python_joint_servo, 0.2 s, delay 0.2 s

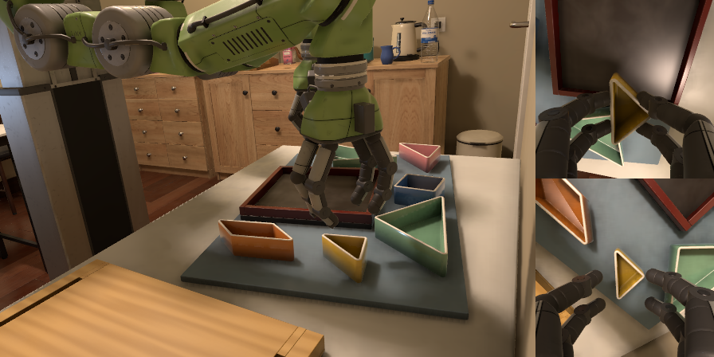R joints -1 43 29 31 134 129 79, 674 -186 98, 0 0 -100, 57 82 0, 47, tips 18 -32 147, 18 31 147, -18 31 147, -18 -31 147. L joints -13 -5 75 45 114 154 144, 517 99 108, -1 1 -100, -96 -28 1, 24, tips 19 19 145, 18 -20 144, -18 -20 144, -18 20 145. Torso joints 633. Base. Camera 858 -658 318, -50 80 -33, 86 50 -9
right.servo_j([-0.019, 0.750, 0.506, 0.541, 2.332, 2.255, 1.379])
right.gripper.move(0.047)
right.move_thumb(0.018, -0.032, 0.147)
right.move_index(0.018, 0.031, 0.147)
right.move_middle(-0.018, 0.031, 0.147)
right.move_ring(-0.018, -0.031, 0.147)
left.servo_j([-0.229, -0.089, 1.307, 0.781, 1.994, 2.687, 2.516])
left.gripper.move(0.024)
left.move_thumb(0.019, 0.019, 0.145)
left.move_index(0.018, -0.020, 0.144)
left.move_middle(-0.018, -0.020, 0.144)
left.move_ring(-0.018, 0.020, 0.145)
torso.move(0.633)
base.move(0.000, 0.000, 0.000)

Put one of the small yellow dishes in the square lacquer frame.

right.servo_j([-0.019, 0.745, 0.522, 0.531, 2.331, 2.258, 1.378])
right.gripper.move(0.048)
right.move_index(0.018, 0.032, 0.147)
right.move_middle(-0.018, 0.032, 0.147)
right.move_ring(-0.018, -0.032, 0.147)
left.servo_j([-0.333, 0.301, 0.955, 0.694, 2.116, 2.549, 2.634])
left.gripper.move(0.009)
left.move_thumb(0.018, -0.011, 0.128)
left.move_index(0.019, 0.023, 0.119)
left.move_middle(-0.018, 0.022, 0.119)
left.move_ring(-0.018, -0.023, 0.118)
torso.move(0.632)
